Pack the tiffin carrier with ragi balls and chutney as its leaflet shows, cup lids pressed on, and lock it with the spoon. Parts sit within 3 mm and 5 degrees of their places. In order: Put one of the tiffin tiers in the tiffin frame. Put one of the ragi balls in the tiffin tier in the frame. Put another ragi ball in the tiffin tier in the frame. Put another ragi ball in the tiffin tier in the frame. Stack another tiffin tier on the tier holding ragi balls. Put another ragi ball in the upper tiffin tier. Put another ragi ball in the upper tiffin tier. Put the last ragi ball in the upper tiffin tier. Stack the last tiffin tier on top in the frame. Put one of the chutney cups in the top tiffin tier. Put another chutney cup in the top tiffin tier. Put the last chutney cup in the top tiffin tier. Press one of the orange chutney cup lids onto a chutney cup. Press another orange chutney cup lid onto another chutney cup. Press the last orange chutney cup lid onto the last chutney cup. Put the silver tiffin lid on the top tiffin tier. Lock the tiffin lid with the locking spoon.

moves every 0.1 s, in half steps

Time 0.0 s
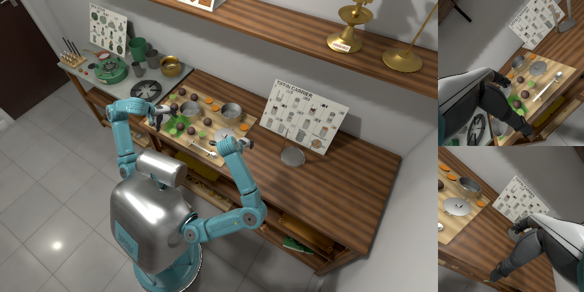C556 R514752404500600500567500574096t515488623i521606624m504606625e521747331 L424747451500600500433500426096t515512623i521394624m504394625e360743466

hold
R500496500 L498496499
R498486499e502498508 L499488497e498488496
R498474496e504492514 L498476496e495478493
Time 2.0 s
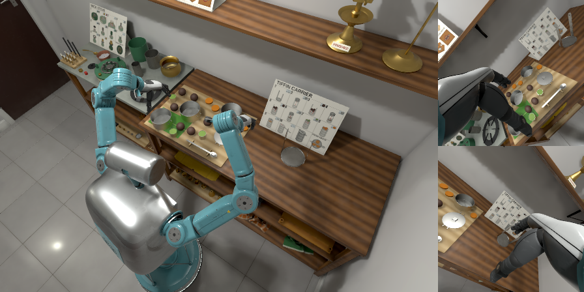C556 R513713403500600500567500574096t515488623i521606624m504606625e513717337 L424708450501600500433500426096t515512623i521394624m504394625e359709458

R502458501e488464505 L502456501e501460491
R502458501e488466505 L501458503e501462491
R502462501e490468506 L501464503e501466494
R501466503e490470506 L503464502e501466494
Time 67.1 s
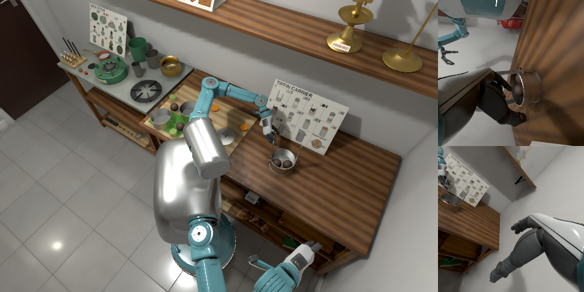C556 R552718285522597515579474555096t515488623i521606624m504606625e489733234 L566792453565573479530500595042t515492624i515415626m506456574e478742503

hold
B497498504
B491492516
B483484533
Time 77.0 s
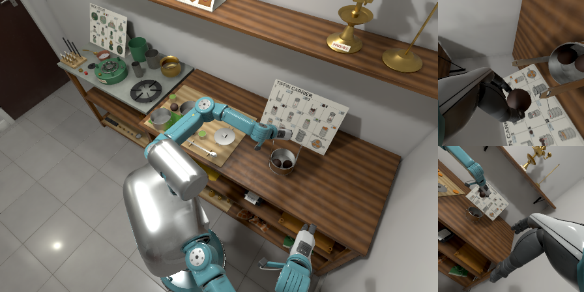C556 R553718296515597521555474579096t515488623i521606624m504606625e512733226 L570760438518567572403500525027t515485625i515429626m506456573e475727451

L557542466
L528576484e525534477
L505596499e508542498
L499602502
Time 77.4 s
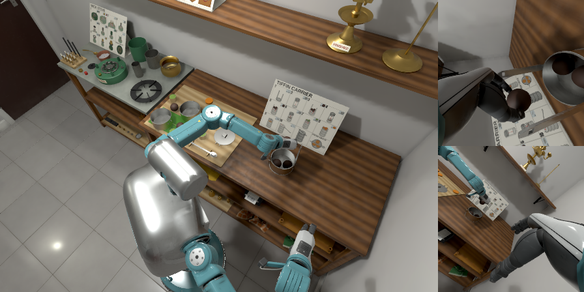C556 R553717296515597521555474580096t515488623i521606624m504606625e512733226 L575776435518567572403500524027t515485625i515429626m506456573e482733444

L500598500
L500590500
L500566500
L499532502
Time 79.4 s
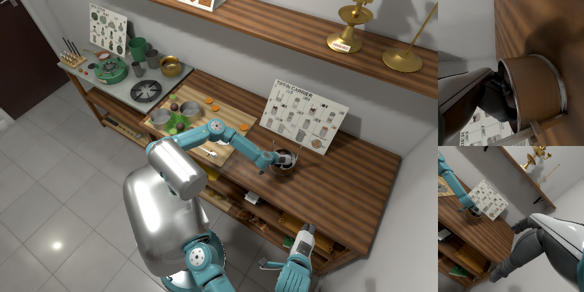C556 R553718296515597521555474580096t515488623i521606624m504606625e512733226 L576810435518567572403500524027t515485625i515429626m506456573e484753440

hold
L500502500
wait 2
Lt500496499i500503499
Lt500499500i500497500
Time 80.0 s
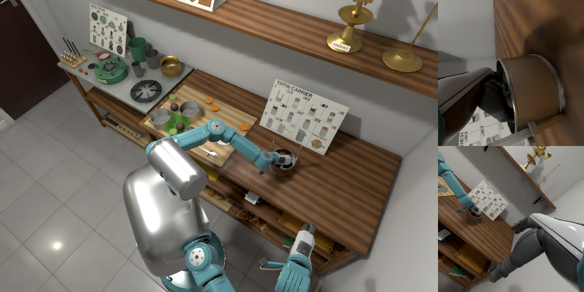C556 R553718296515597521555474580096t515488623i521606624m504606625e512733226 L576810435518567572403500524028t515485625i515429626m506456573e483753440

Lt500502500i500491500m500500501
Lt500503500i500490500m500500502
Lt500503499i500491499
Li500496499
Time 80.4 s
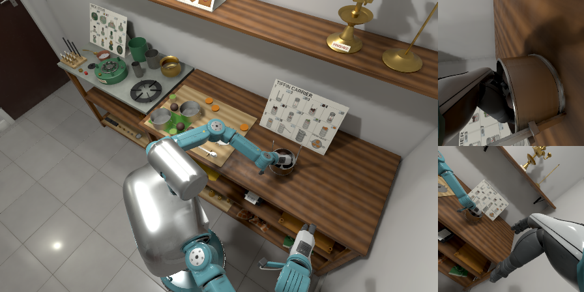C556 R553718296515597521555474580096t515488623i521606624m504606625e512733226 L576810435518567572403500524036t515488625i515419626m506456574e483753440

Li500499500
hold
hold
hold
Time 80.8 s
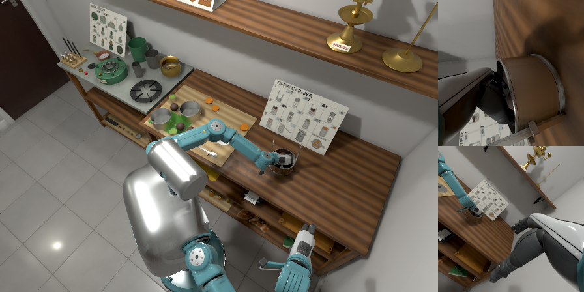C556 R553718296515597521555474580096t515488623i521606624m504606625e512733226 L576810435518567572403500524037t515489624i515418626m506456575e484753440

L500484500
L500466500
L499448497
L499440497
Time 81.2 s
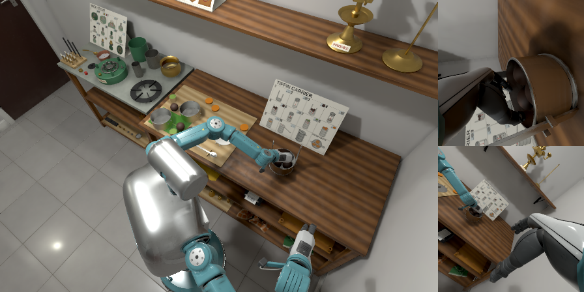C556 R553718296515597521555474580096t515488623i521606624m504606625e512733226 L575803434518567572403500524037t515489624i515418626m506456575e483750441

L498436499e498458511
L497438501
L499460502
hold
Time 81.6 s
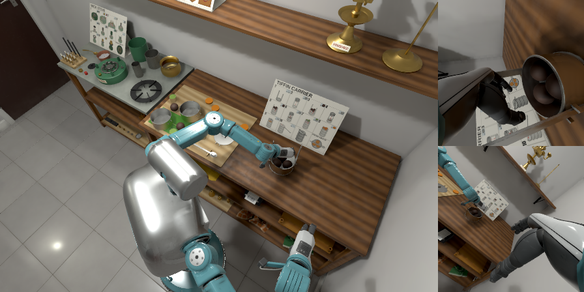C556 R553717296515597521555474579096t515488623i521606624m504606625e512733226 L575792434518567572403500524037t515489624i515418626m506456575e483743443

L499500502
L500500500
hold
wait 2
L494492466
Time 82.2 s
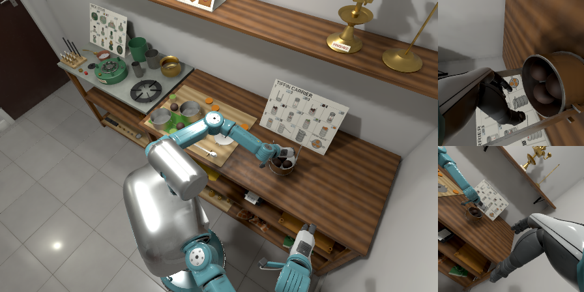C556 R553718296515597521555474580096t515488623i521606624m504606625e512733226 L575792435518567572403500524037t515489624i515418626m506456575e483743443

L486482432
L482476407
L480474398e528484456
L481476401e527482453
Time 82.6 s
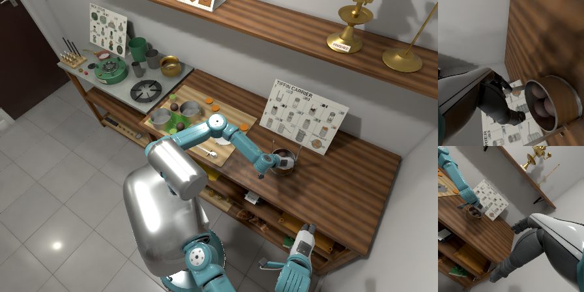C556 R553717296515597521555474580096t515488623i521606624m504606625e512733226 L571787415518567572403501524037t515489624i515418626m506456575e487741437

L483480417
L491488451
hold
hold
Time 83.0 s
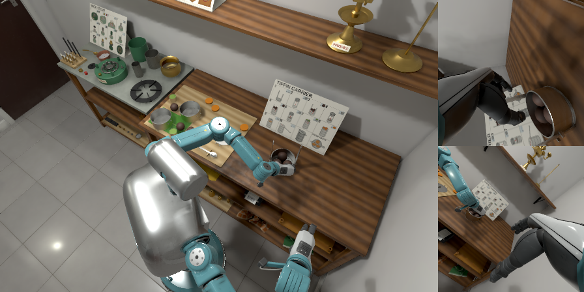C556 R553718296515597521555474580096t515488623i521606624m504606625e512733226 L569785406518567572403500524037t515489624i515418626m506456575e490740431

L500500500
hold
L500500500i500499500
Lt500505501i501493501m499499511
Lt500513502i504487501m498491532
Lt500519500i506480499m498462547
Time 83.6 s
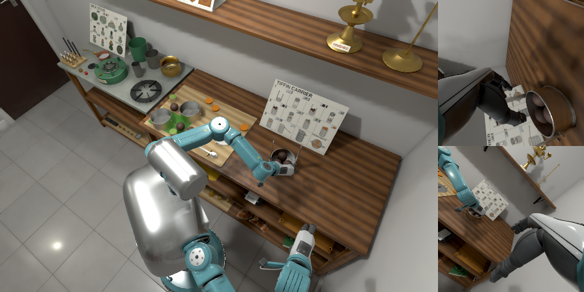C556 R553718296515597521555474580096t515488623i521606624m504606625e512733226 L569785406518567572403500524046t515495625i516411627m506456587e490740431

Lt500518498i505486499m498441538
Li503490498m500447519
Lm500471503
Lm500489499
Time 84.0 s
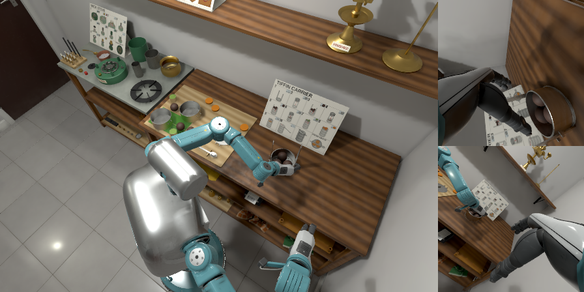C556 R553718296515597521555474580096t515488623i521606624m504606625e512733226 L569785406518567572403500524096t515512623i521395625m504397626e490740431

hold
hold
L486488529496498500500t500494501i500502500m500502500
L470478561491494499500t500488501i500507501m500508500
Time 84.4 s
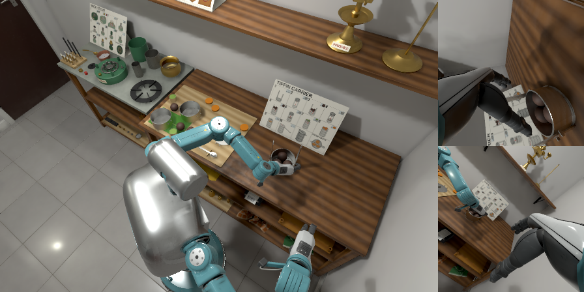C556 R553718296515597521555474579096t515488623i521606624m504606625e512733226 L569785406518567572403500524096t515512623i521395624m504394625e489739434

L459470587488492497500t500484501i500512501m500513500
L455468594486492496500t500487500m500513500e436482588
L453464598484492495500t500487500m500512500e429480584
L451464597486492496500t500486500i500506499m500512500e423482578
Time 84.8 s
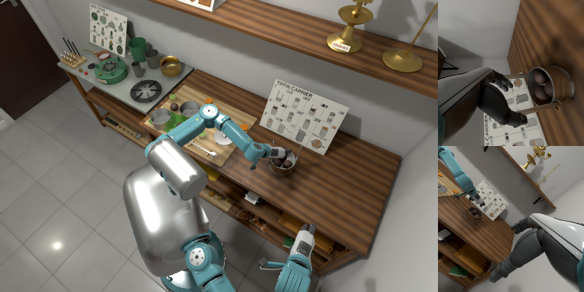C556 R553717296515596522555474579096t515488623i521606624m504606625e512732226 L559778427516574565402505518070t515494624i521408626m504409625e476736451

L449466597486492496500t500485500i500509499m500512500e417488572
L449468597486490496500t500487500i500510499m500512500e415492564
L445470595484490495500t500490500i500511500m500512500e412496556
L441474595484490495500t500493500i500512500m500512500e407496550
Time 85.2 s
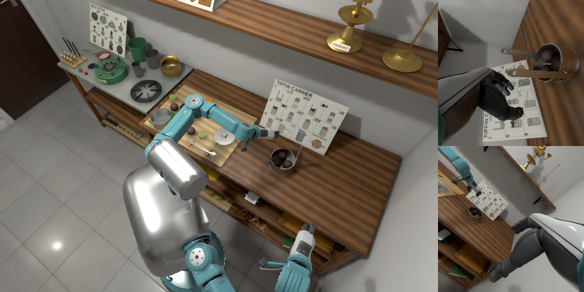C556 R553718296515596522555474580096t515488623i521606624m504606625e512733226 L548771447515580558401510511042t515478624i521419625m504424625e458734465

L437478593486492496500t500499500i500512500m500505500
L434480591486492496500t500498500i500507500m500505500
L428484588484490495500i500505500
L425488586485490494500t501500500i500499500m500501500
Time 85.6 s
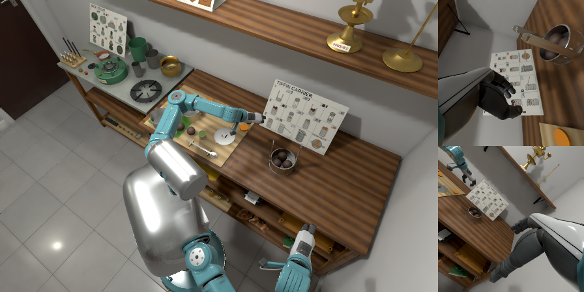C556 R553718296515596522555474579096t515488623i521606624m504606625e512733226 L534767466514586549401514504029t515475624i521430625m504432625e437735473

L421494581485490494500t500499500i500501500m500501500
L417498577485490494500
L411502574485490494500
L409506570485490494500i500501500
